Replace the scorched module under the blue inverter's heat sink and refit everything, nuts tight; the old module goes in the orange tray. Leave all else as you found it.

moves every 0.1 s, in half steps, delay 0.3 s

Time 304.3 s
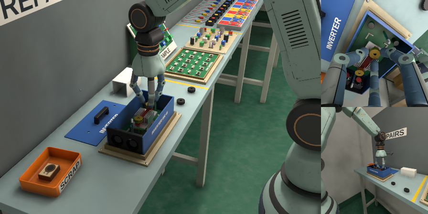C533 R490630464500600500596500472027t500478650i519511649m482510650e550520423

R500500500499382499500t500507497i491495495m508495495
R500500500497382500500t500502499i497498498m503498498
R500500500499382501500t500505498i494496497m507496497
R500500500499382501500t500503499i495497498m505497498
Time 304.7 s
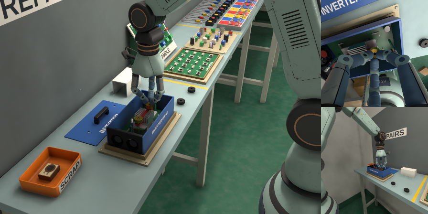C533 R490630464500600500590500545006t500489646i510506647m491505647e550520423

R500500500500382500500t500501500i498499500m502499500
R500500500500382500500t500498501i502501501m498502501
R500500500500382500500i502501501
R500500500500382500500
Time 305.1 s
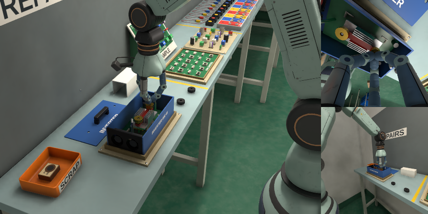C533 R490630463500600500522500598000t500492645i507504645m494503645e550520423

R500500500499382499500
R500500500499382499500
R500502500499382501500
R500502500499382501500
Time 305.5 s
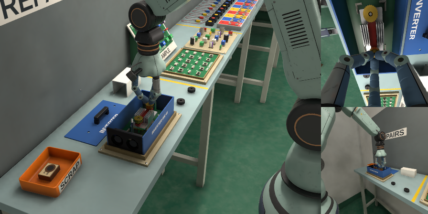C533 R490630464500600501438499578003t500490646i508504646m492505646e550520423

R500500500500382500500
R500500500500380500500
R500500500500382500500
R500500500500382500500
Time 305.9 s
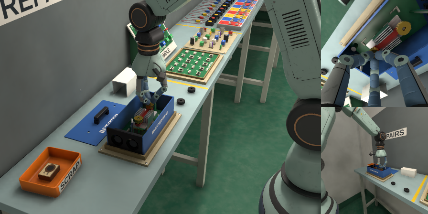C533 R490630463500600500400500502004t500490646i508505646m492505646e550520423

R500500500500384500500
R500500500499382499500
R500500500499382499500
R500500500499382501500
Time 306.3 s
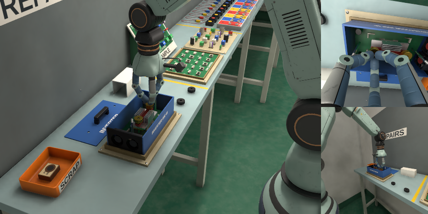C533 R490630464500600500436500423004t500490646i508505646m492505646e550520423

R500502500499384501500
R500508500500402500500
R500514500500430500500
R500516500500486500500
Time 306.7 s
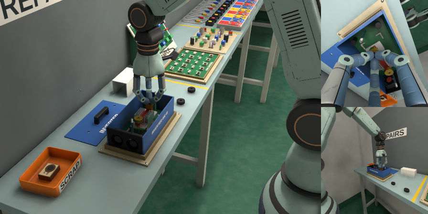C533 R490630463500600500519500402004t500490646i508505646m492505646e550520423

R500518500500544500500m499500501
R501520499500588500500t500499501
R503518500500610500500m499499501
R503518500500618497500t500503499i495498498m504496498
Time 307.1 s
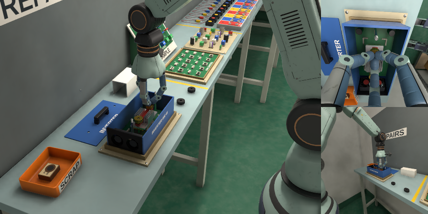C533 R489631464500600500562500422003t500491646i508505646m492505646e549520424

R501518499500620497500t500507497i490495495m509494495
R501518499499622499500t500508496i488494493m511493493
R501518499499622499500
R500516500499622499500m509494494
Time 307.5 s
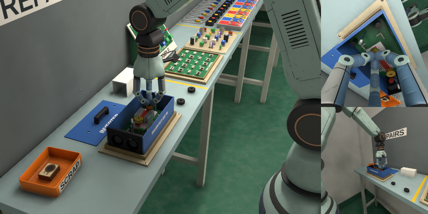C533 R490631464499600501493501400001t500492645i508504645m493505645e549520424

R500516500500620500500
R500516500500620500500
R499516499499622499500
R499516499499620499500
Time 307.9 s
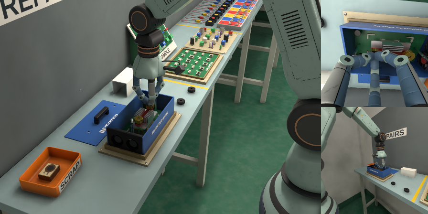C533 R490632464500600500418500443000t500494644i507503644m495504644e549520424

R499516499500620500500
R500516500500622500500
R500516500500622500500
R500516500500620500500
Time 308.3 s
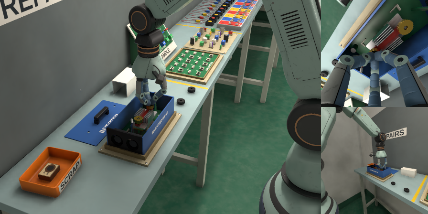C533 R490632464500600500404500527000t500494644i507503644m495504644e549521424

R499516499501620499500
R500516500501620499500
R499516501500622500500
R499516501500622500500
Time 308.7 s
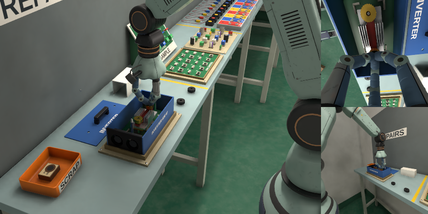C533 R490632464500600500460500592000t500494644i507503644m495504644e549520424

R499516501500620500500
R499516501501620499500
R499516501501620499500
R499516501501622499500
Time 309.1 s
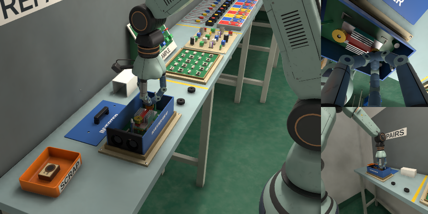C533 R490632463500600500546500589000t500494644i506503644m495504644e549520424

R500516500500618500500
R500516500500602500500
R500516500499580499500m509493494
R500516500500546497500
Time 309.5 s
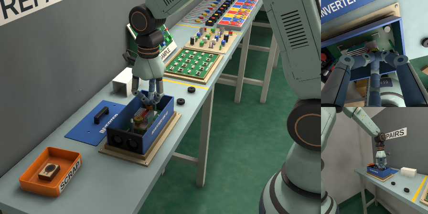C533 R490632463500600500598500520000t500494644i506503644m495504644e549520424

hold
hold
hold
R501502501t500505498i491495495m508494495
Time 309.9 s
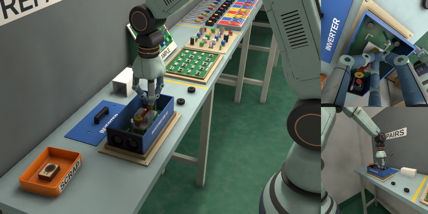C533 R490632464500600500593500464000t500494644i506503644m495504644e549520424

R501490501499496499500t500499500i497499498m502497498
R500488500500472500500t500495501i503502501m496501501
R500492500500442500500t500497502i502502502m497501502
R500498500499414501500t500502500i498499500m502499500
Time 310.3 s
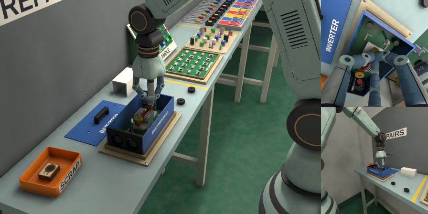C533 R490631464500600500593500464000t500493645i507503645m495504644e549520424

R500500500499394501500t500500501i500501501m499501501
R500500500500382500500t500503499i496498498m504498498
R500500500500380500500t500499501i501501501m499501501
R500500500500382500500
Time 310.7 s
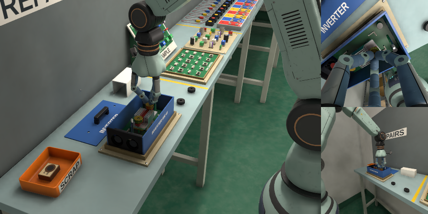C533 R490630464500600500599500513002t500491646i508504646m493504646e550520423

R500500500500384500500
R500500500499382499500
R500500500497382500500
R500502500499382501500
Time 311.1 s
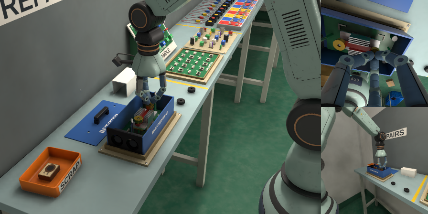C533 R490630464500600501553500585003t500490647i508505646m492505646e550520423

R500500500500382500500
R500500500500382500500
R500500500500382500500
R500500500500382500500
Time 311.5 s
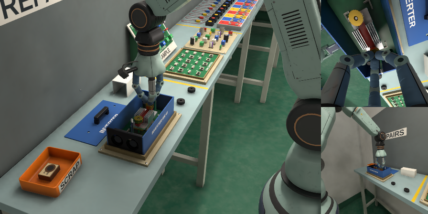C533 R490630464500600500467500594004t500490647i508505647m492505646e550520423

R500500500499382499500
R500500500499382499500
R500502500499382501500
R500500500499380501500
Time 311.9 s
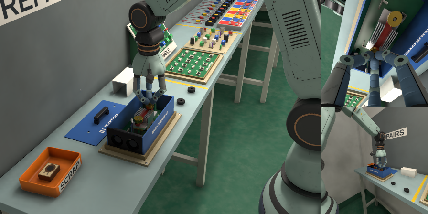C533 R490630464500600500406500534004t500490647i508505647m492505646e550520423

R500500500500384500500
R500500500500384500500
R500500500500382500500
R500500500500380500500
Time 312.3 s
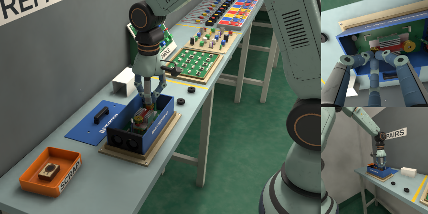C533 R490630464500600500414500448004t500490647i508505647m492505646e550520423

R500500500500382500500
R500500500500384500500
R500502500500384500500
R500508500500402500500
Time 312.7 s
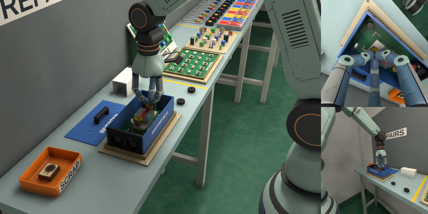C533 R490630464500600500486500401004t500490647i508505647m492505646e550520423

R500514500500430500500
R500518500500486500500
R500518500500544500500m499500500
R500520500499588499500
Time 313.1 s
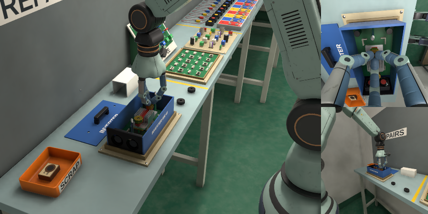C533 R490631464500600500560500420003t500490647i508505647m492505646e550520423

R501520499499610499500t500498501m498500501
R501520499499618499500
R501518499499620499500t500497502
R500518500499622499500i501501502m497500502
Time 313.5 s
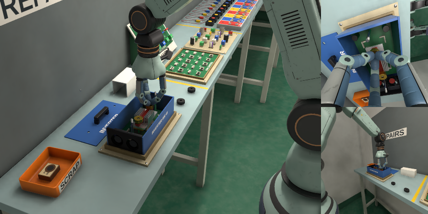C533 R490631464500600500526501403002t500492646i508505646m493505646e549520424

R500518500500620500500t500497502i502501502
R500518500500620500500t500496502
R500520500499622499500m496500502
R500520500499622499500t500496502
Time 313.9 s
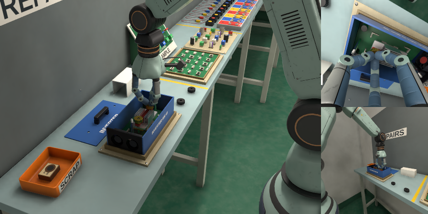C533 R490631464500600500442500419002t500492646i508504646m493505646e549520424

R500520500499620499500i502502502
R500520500499620499500t500496503m495500503
R500520500500622500500i503502503
R500520500501622499500t500495503
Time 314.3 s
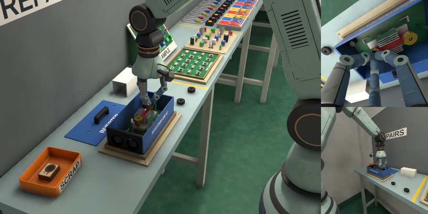C533 R490631464500600500400500494002t500491646i508504646m493505646e549520424

R500520500499622499500i503503503
R500520500500620500500m494501502
R500520500501620499500
R501520499501620499500i504504503
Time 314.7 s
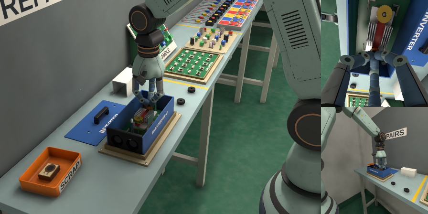C533 R490631464500600500433500574001t500491646i508504646m493504646e549520424

R500520500500622500500m494502503
R500520500500622500500t500494503
R500520500499620499500i505505503
R500520500499620499500
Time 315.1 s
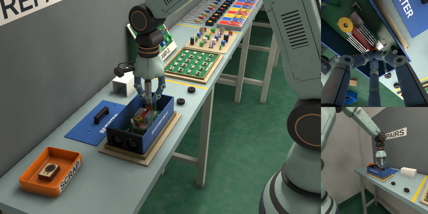C533 R490631464500600501515500599002t500491646i507504646m492504646e549520424

R500520500501622499500i506505503
R500520500501622499500
R500520500500618497500i506506503
R500520500499602499500t500493503m494502503
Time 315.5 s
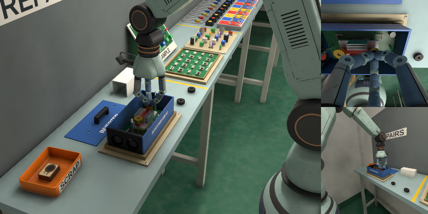C533 R490631464499600500586501552002t500491646i507504646m491504646e549520424

R500520500500580500500i506506503
R500520500501546499500m494502503
R500520500500518497500t500492503i506505503
Ri506505503
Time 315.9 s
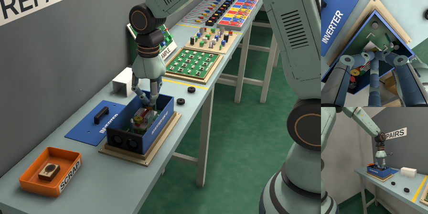C533 R490631464499600500597501476002t500491646i508505646m492505646e549520424

Ri506505503
R500518500t500488503i510507503m490505503
R500506500t500487503i511508503m489506503
R500494500500496500500t500486503m488506503
R500492500500472500500t500496501
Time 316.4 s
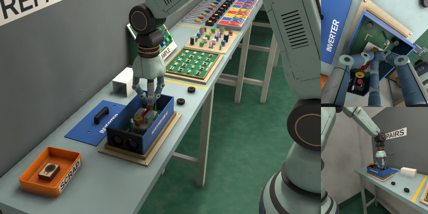C533 R490631464500600500593500463003t500491646i509505646m492504646e549520424

R500494500500442500500t500509499i494496499m504498500
R500498500500412500500t500510498i492494498m509496498
R500500500500392500500t500509498i491494498
R500500500500384500500t500506498i494496497m507497497
